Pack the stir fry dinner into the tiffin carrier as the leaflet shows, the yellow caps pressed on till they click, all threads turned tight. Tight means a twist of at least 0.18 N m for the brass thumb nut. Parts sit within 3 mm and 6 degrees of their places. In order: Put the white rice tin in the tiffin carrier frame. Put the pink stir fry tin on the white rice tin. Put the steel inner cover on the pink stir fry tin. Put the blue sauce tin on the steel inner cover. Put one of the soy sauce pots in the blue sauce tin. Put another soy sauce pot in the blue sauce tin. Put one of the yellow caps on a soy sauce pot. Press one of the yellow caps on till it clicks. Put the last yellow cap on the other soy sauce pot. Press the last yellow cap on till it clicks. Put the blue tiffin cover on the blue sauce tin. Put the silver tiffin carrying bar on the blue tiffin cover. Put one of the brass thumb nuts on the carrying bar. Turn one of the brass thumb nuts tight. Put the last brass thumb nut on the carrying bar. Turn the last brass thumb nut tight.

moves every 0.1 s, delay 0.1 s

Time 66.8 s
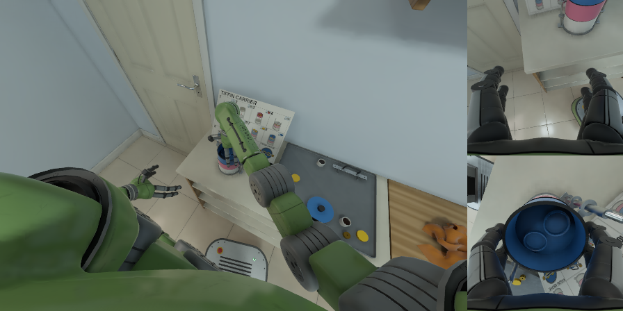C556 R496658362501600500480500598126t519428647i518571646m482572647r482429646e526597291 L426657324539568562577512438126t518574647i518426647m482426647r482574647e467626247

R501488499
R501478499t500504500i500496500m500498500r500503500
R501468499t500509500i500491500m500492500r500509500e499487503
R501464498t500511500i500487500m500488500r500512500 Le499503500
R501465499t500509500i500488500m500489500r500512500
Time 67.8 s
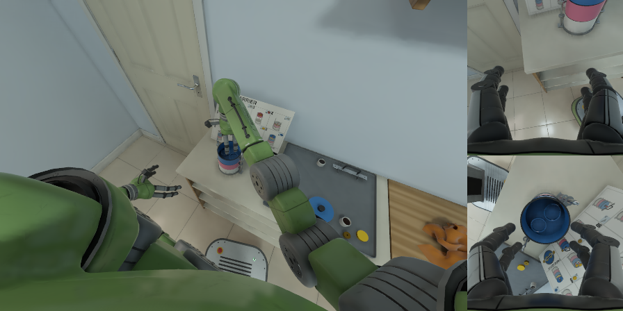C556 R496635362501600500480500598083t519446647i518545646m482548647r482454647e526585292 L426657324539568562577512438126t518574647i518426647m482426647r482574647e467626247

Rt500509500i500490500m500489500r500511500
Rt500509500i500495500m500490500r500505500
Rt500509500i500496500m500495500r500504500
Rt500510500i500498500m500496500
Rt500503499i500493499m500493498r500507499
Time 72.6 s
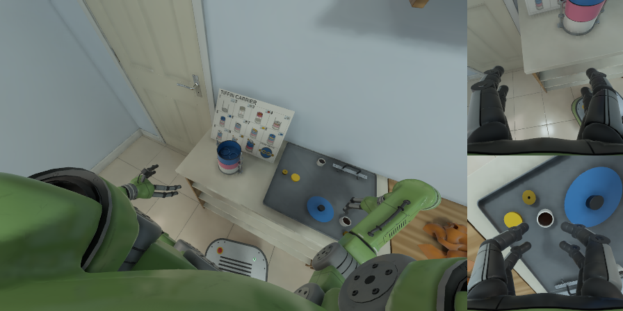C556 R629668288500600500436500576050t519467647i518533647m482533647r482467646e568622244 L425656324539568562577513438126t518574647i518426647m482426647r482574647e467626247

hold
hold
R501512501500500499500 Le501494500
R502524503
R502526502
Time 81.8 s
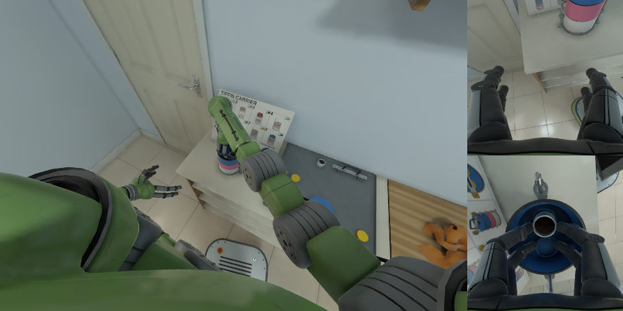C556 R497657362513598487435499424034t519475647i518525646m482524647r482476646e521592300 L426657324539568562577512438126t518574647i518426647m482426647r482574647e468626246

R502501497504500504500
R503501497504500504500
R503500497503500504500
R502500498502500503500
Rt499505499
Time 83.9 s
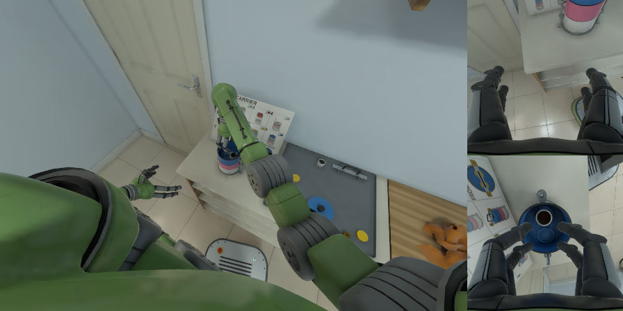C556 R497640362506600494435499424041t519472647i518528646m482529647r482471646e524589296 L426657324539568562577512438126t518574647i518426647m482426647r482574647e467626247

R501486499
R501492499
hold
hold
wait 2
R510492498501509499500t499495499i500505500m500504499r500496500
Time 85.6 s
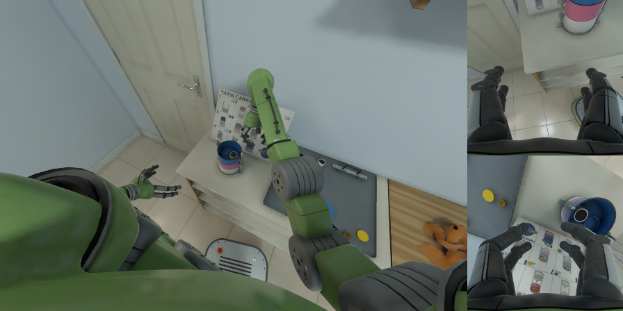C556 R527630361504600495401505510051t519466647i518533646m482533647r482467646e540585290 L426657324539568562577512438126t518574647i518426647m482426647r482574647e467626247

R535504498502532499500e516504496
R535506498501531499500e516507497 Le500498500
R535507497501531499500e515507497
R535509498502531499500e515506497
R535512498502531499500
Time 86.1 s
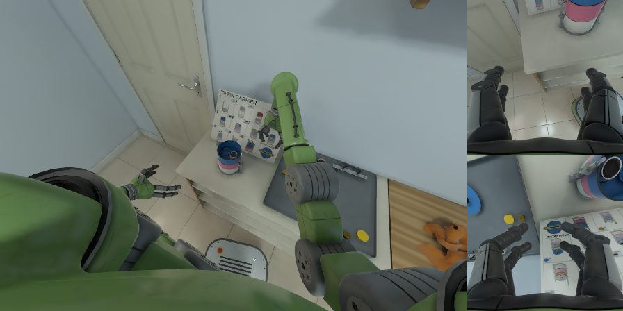C556 R548634360504600496428505569051t519466647i518533646m482533647r482467646e550588287 L425657324539568562577512438126t518574647i518426647m482426647r482574647e467625247

R535513497502531499500
R535514497502532499500
R535514498501532499500e514510499 Le500499500
R534514498501531499500e514511499
R534515498502531499500e514508499
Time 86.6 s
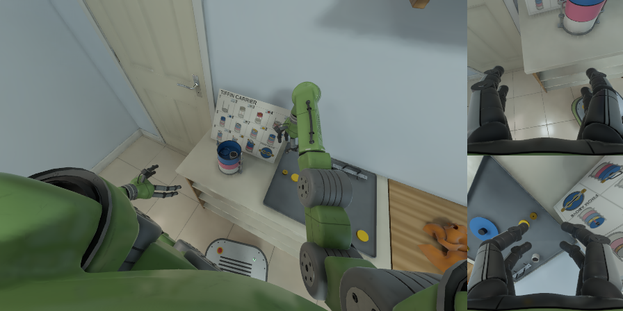C556 R567641360503600496480504598051t519467647i518533646m482533647r482467646e558591286 L425656324539568562577512438126t518574647i518426647m482426647r482574647e467624247

R535515498502531499500e514505499
R535515497502531499500e515505500
R534514498502531499500e515505500 Le500500500
R534515498502531499500
R534515498501532500500
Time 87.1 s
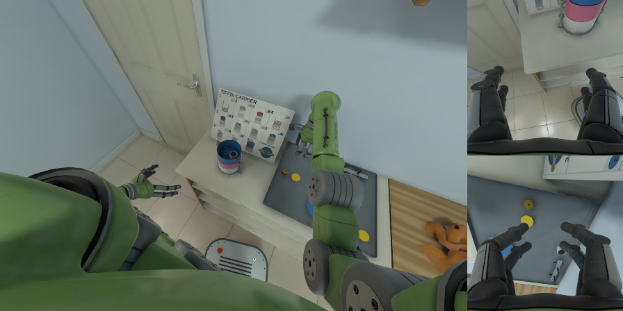C556 R585649359502600498538501593051t519467647i518533646m482533647r482467646e566593286 L425655324539568562577513438126t518574647i518426647m482426647r482574647e467624247

R534515498501532500500
R534514498502531499500
R534514497502531499500
R534514497502531499500
R534515498501531500500
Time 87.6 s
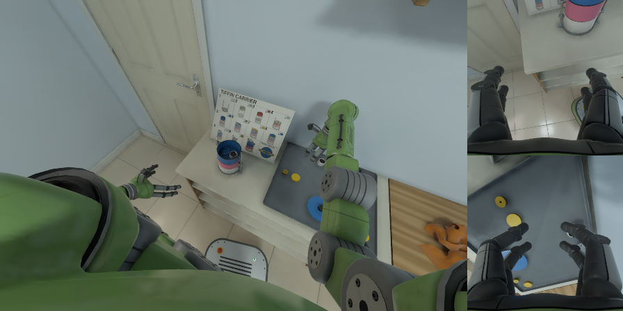C556 R604657359501600498584500555051t519467647i518533646m482533647r482467646e575592288 L425655324539568562577513438126t518574647i518426647m482426647r482574647e467624247

R534515498501531500500
R533514498502531499500
R530513498502528499500
R523510499501522500500
R516506499501515500500
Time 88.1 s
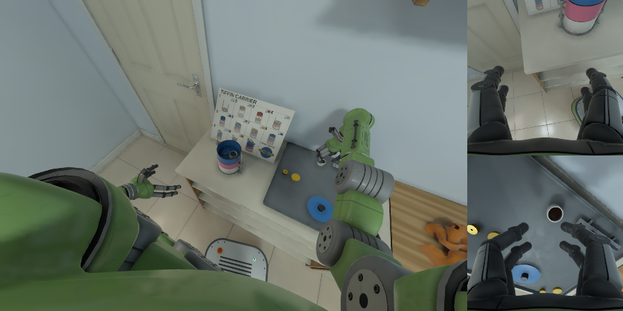C556 R620665358500600499600500506051t519467647i518533646m482533647r482467646e583591291 L425655324539568562577513438126t518574647i518426647m482426647r482574647e467624247

R508502499501507499500
R502500499501502499500
hold
hold
hold
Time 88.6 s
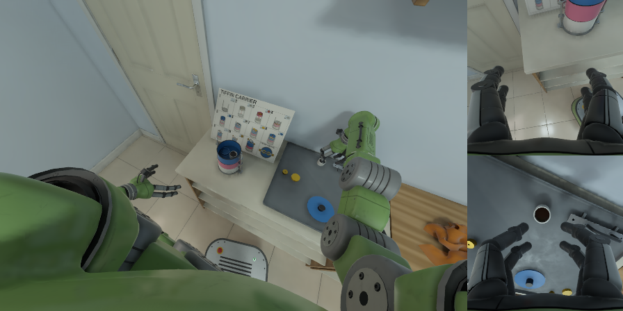C556 R625667358500600500600500491051t519467647i518533646m482533647r482467646e586590292 L425655324539568562577513438126t518574647i518426647m482426647r482574647e467624247

hold
hold
R498499500
R497499500
hold
hold
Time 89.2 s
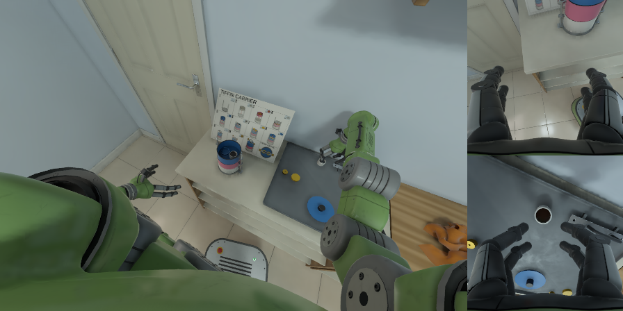C556 R624667358500600500600500492051t519467647i518533646m482533647r482467646e586590292 L425655324539568562577513438126t518574647i518426647m482426647r482574647e467624247

hold
R498511500 Le500494500
R496524502
R496527501
R498523500500500500500
R499516500
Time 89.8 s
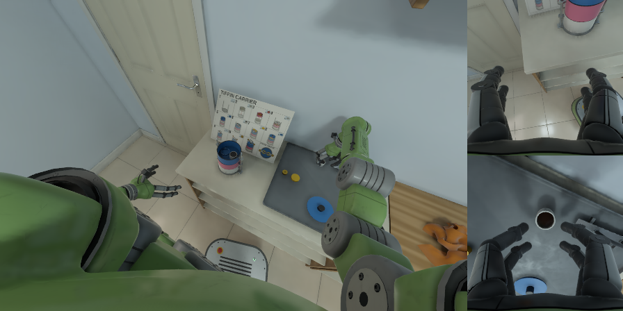C556 R623677359500600500600500492051t519467647i518533646m482533647r482467646e587594294 L425656324539568562577513438126t518574647i518426647m482426647r482574647e467623247

R500510499
R499505499
hold
R499499499
Rt500503500i500497500m500497500r500502500
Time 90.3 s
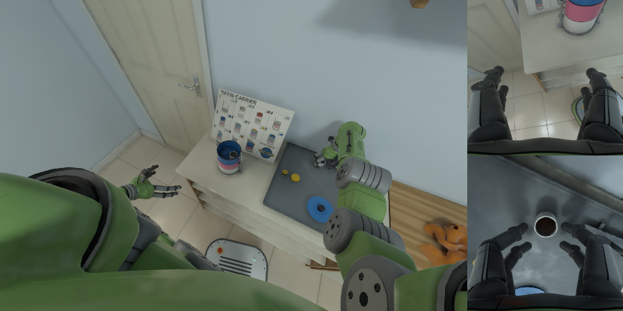C556 R623682359500600500600500492051t519467647i518533646m482533647r482467646e587595295 L425656324539568562577513438126t518574647i518426647m482426647r482574647e467623247

Rt500505500i500495500m500495500r500504500
Rt500505500m500495500r500504500
Rt500505500i500495500m500495500r500504500
Rt500505500i500495500m500495500r500504500
Rt500501500i500499500m500499500r500501500
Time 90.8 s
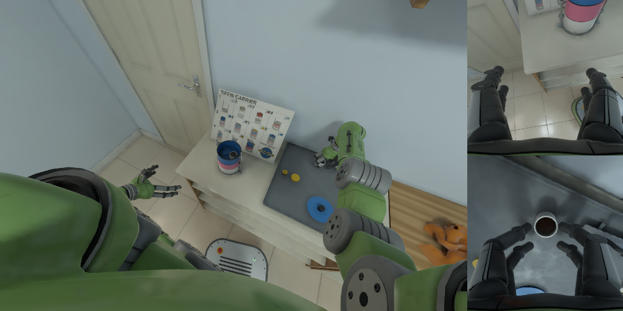C556 R623682359500600500600500492037t519474647i518527647m482527647r482472646e587595295 L425656324539568562577513438126t518574647i518426647m482426647r482574647e467623247

Rt500505499i500494499m500493499r500506499
Rt500508498i500489497m500489497r500511498
Rt500509497i500487496m500488496r500512497
Ri500488497m500492498
Rt500506498i500491498m500499500r500501500
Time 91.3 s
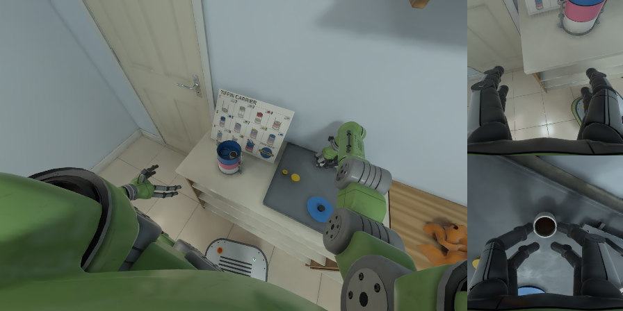C556 R623682359500600500600500492033t519476646i518525646m482515643r482484644e587595295 L425656324539568562577513438126t518574647i518426647m482426647r482574647e467623247

Rt500505500i500493499m500503502r500497502
Rt500503500i500495499m500505502r500495502
Ri500496499m500505501r500495501
Rt500503499m500504501r500496501
R500497499t500502500i500497500m500503501r500496501
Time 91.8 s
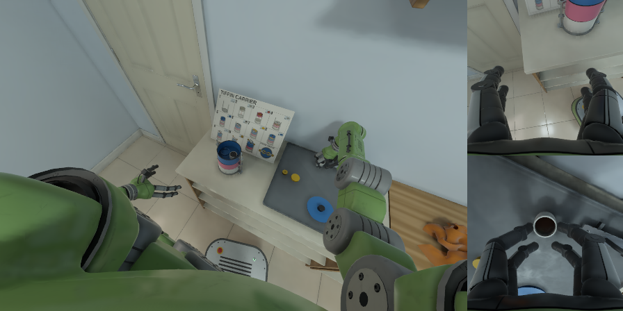C556 R623682359500600500600500492034t519476647i518526647m482520645r482479646e587595295 L425656324539568562577513438126t518574647i518426647m482426647r482574647e467623247

R500485499m500503501e498502497
R499471499t500502499e496505494
R499461498i500497499e496505494
R499455498r500499500e497500496
R499453499e499491501
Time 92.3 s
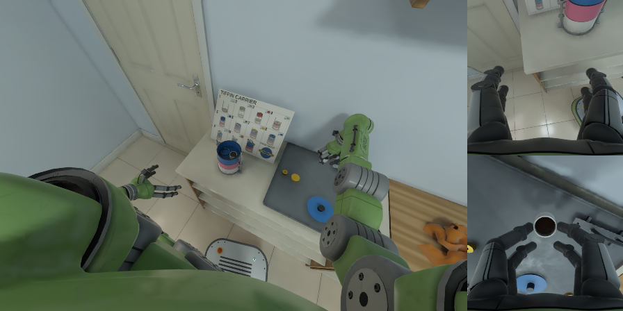C556 R623669359500600500600500492035t519475647i518526647m482522646r482477646e585597292 L425656324539568562577513438126t518574647i518426647m482426647r482574647e467623246

R499453499
R499453499t500501500
R499453499i500498500m500501500
R498454499e501479505
R496457499499499500500e500482505
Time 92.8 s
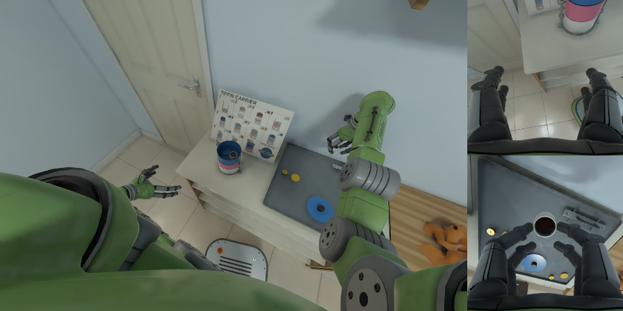C556 R623644359500600501600500492035t519475647i518526647m482523646r482476646e585589292 L425657324539568562577513438126t518574647i518426647m482426647r482574647e467623246

R489468499499498500500
R479478500500496501500
R467490499500493502500
R457495499501491501500
R449498499501489501500
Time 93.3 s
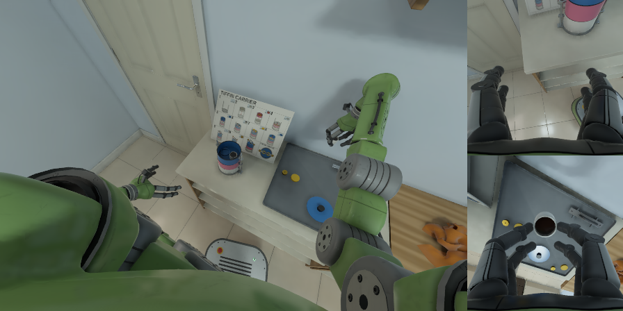C556 R609632359499600502600500502035t519475647i518526647m482523646r482476646e578585290 L425657324539568562577513438126t518574647i518426647m482426647r482574647e467624246

R444499499501488502500
R442500500501488502500e475507493
R442500500501487502500e475508494
R443500500501487502500e476504495
R443500499501488502500
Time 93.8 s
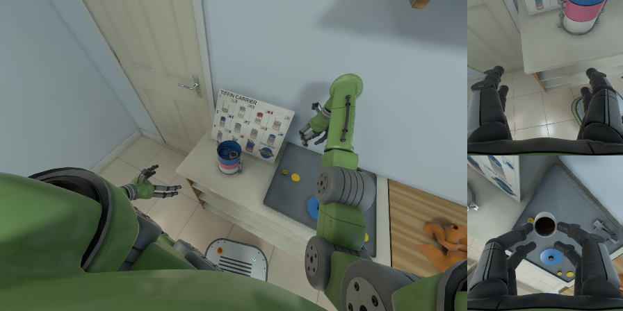C556 R582631360497600504597502523035t519475647i518526647m482523646r482476646e567588286 L425656324539568562577513438126t518574647i518426647m482426647r482574647e467623247

R442500499501488502500
R443500499501488502500
R443500500502488501500
R443500500502488501500
R444499499502487502500
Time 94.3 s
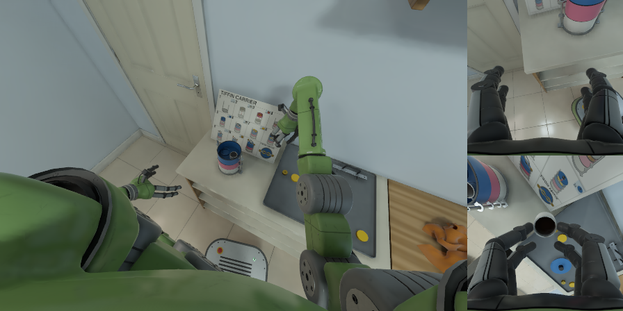C556 R548632360495600506589502546035t519475647i518526647m482523646r482476646e552590282 L425657324539568562577513438126t518574647i518426647m482426647r482574647e467624247

R444499499502487502500e479503501
R444499500502488501500e478504503
R445499500502488501500e478503504 Le499501500
R445499499502488501500
R446500499502489501500
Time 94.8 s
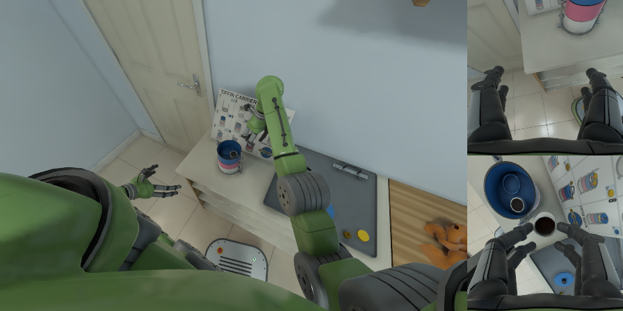C556 R521631361492599508577501564035t519475647i518526647m482523646r482476646e542590283 L426656324539568562577512438126t518574647i518426647m482426647r482574647e467623247

R453501499503490501500
R463502499502492501500
R473510499502494501500
R481519499502495501500
R490529498501497501500
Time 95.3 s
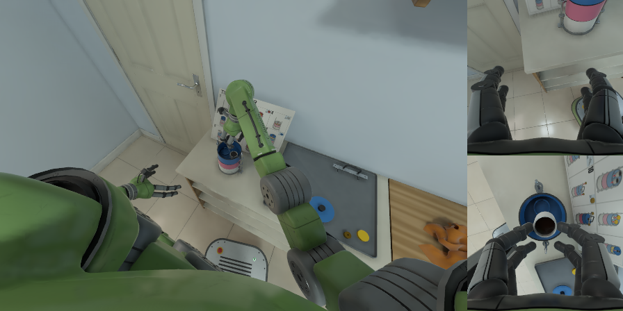C556 R499634361490599509566499575035t519475647i518526647m482523646r482476646e533590285 L426656324539568562577512438126t518574647i518426647m482426647r482574647e468623247

R497533498
R500529498
R501518499
R501509499e501509500 Le500499500
hold
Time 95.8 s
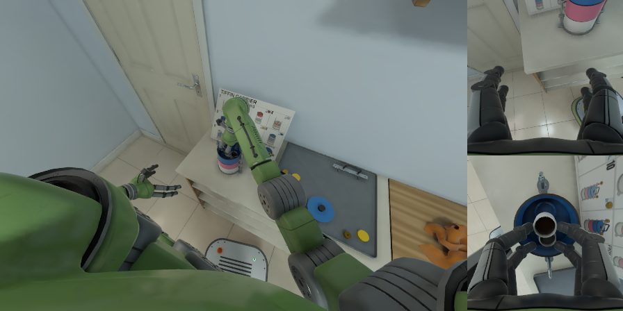C556 R497648361490599509565500576035t519475647i518526647m482523646r482476646e532597284 L426656324539568562577512438126t518574647i518426647m482426647r482574647e467623247

hold
hold
hold
hold
hold
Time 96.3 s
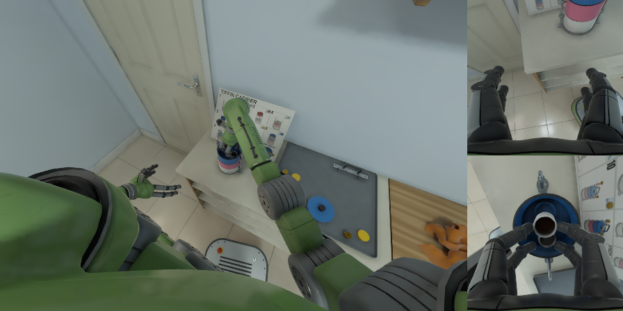C556 R497648361489599510565500576035t519475647i518526647m482523646r482476646e532599284 L426655324539568562577512438126t518574647i518426647m482426647r482574647e468622247

R502499498
hold
hold
hold
R498503501501500501500e500497501 Le500494500
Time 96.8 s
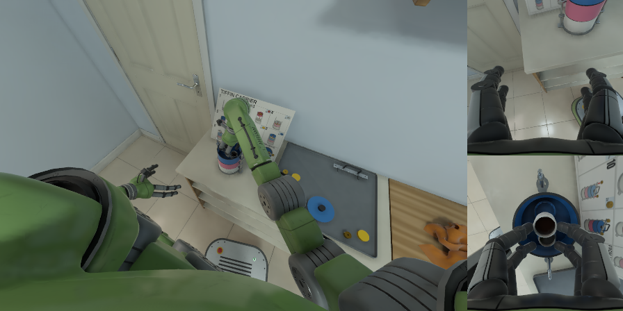C556 R498648361489599510565500576035t519475647i518526647m482523646r482476646e532599284 L426655324539568562577512438126t518574647i518426647m482426647r482574647e468622247

R495507504e499500501 Le500493500
R495509504502500502500e498503501
R496510503502500502500e499506500 Le500499500
R498508502
R499506500
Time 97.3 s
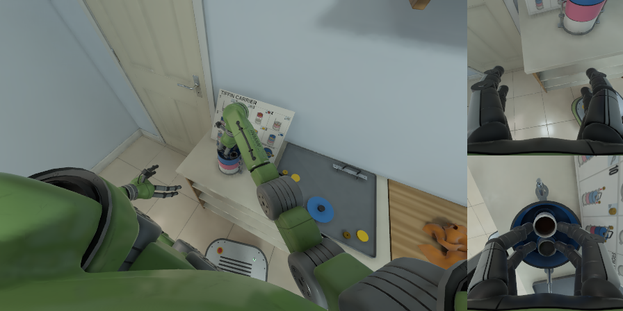C556 R495654363487598512565499576035t519475647i518526647m482523646r482476646e532601284 L426657324539568562577512438126t518574647i518426647m482426647r482574647e468621246

R500505499
R501504498
R502502497
R503500497
R503501497
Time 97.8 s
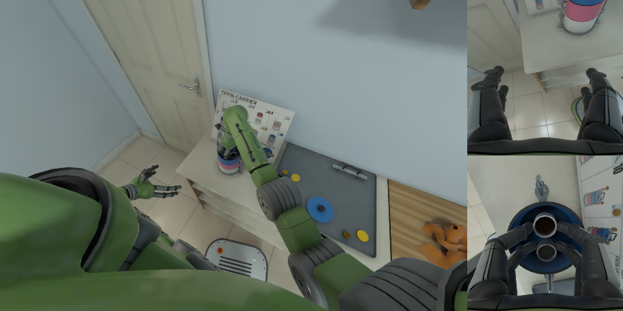C556 R495656363487598512565499576035t519475647i518526647m482524646r482476646e532602284 L426657324539568562577512438126t518574647i518426647m482426647r482574647e468621246

hold
R501502499
R500502499
R500502499499500498500
R499501500497500497500
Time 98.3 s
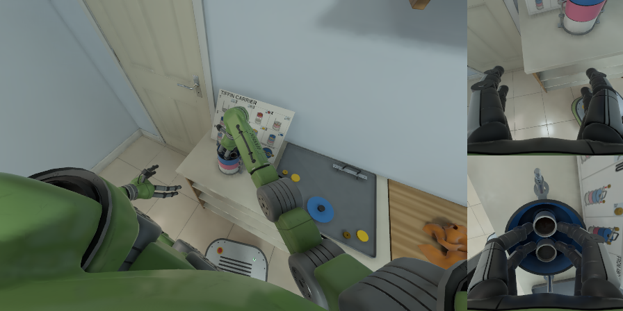C556 R495657363487599512565499576035t519475647i518526647m482524647r482476646e532603284 L426657324539568562577512438126t518574647i518426647m482426647r482574647e468621246

R499501500496500496500
R499500500497500496500
R500499500498500497500
R501499499
hold
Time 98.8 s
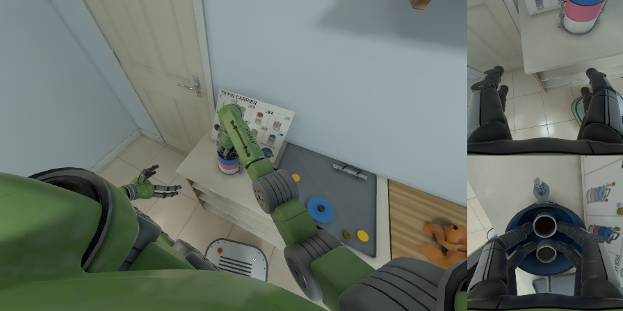C556 R495658363494600506565499576035t519475647i518526647m482524647r482476646e529599288 L426657324539568562577512438126t518574647i518426647m482426647r482574647e468621246

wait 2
Rt500501500i500499500
Rt500501500i500500501
Rt500499500i500501500m500501500r500499500
Rt500498500i500502500m500502500r500498500
Rt500497500i500503499m500503500r500497500
Rt500497500m500504500r500497500
Rr500497500
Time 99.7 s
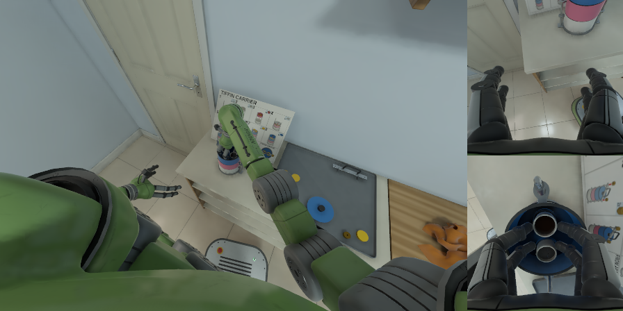C556 R495658363494600506565499576039t519473647i518528647m482525647r482474646e529599288 L426657324539568562577512438126t518574647i518426647m482426647r482574647e468621246

hold
R500493499
R501483499
R501473499
R501465499
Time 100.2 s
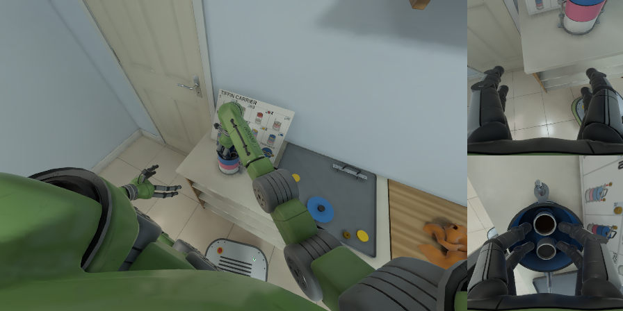C556 R495655363494600506565499576043t519471647i518529647m482528647r482472646e529597288 L426657324539568562577512438126t518574647i518426647m482426647r482574647e468621246

R500463499i500499500
R501468498
R501475498
R501482499
R501489499
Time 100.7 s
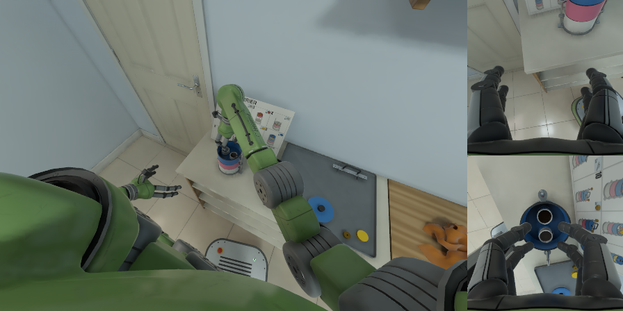C556 R495637363494600507565499576042t519471647i518529647m482528647r482472646e528587289 L426657324539568562577512438126t518574647i518426647m482426647r482574647e468621246

R501495499
hold
hold
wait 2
R515497499500507501500t500495499i500505500m500506500r500494500e508505498 Le500499500
R531495499500514502500t500493499i500507500m500507500r500492500
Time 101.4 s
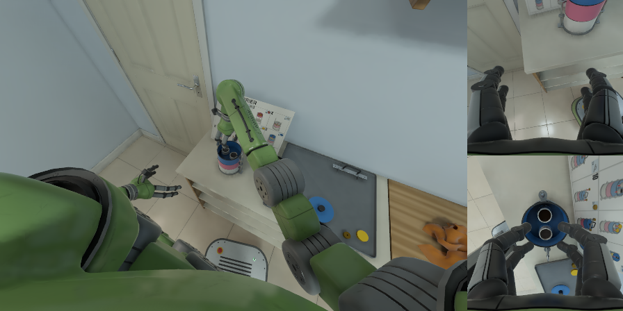C556 R495635363494600506565499576042t519471647i518529647m482528647r482472646e528587289 L426657324539568562577512438126t518574647i518426647m482426647r482574647e468621246

R545496500500519502500t500494500
R554498501500523502500i500504500
R556503502501525503500m500502500r500499500
R556507503502525503500
R555510503503525503500
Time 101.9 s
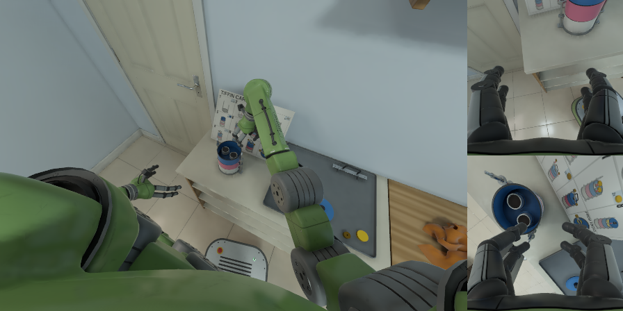C556 R521635364492599511590503544056t519464647i518535647m482535647r482464646e543590283 L425657324539568562577512438126t518574647i518426647m482426647r482574647e467621247

R554512503503524503500
R554514501503524503500e512505495 Le500504500
R555514500503524503500
R554514498503524504500
R553515496502524505500
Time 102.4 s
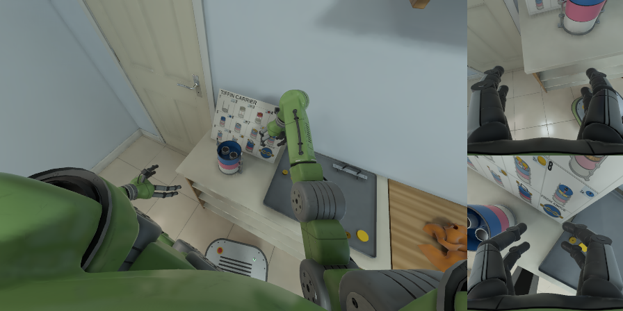C556 R548641366492598518600507504056t519464647i518536647m482536647r482464646e552594279 L425656324539568562578512438126t518574647i518426647m482426647r482574647e468622247

R553515493501524506500
R553515489499524506500
R552514485498524506500
R550514481497524505500
R548514477495523505500
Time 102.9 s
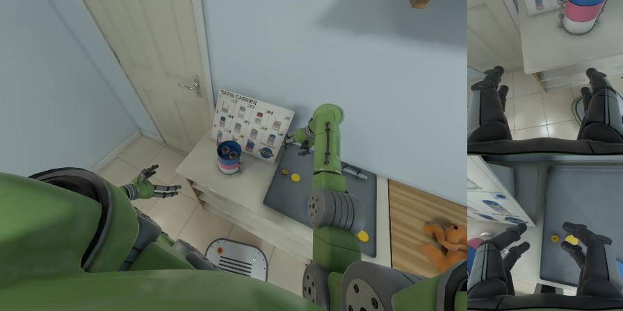C556 R579651361490597522587519455056t519464647i518536647m482536647r482464646e565597273 L425656324539568562577512438126t518574647i518426647m482426647r482574647e467622247

R546514472494522506500
R544513468494521505500
R541512465493521504500
R538511462492520504500
R535511459492518504500
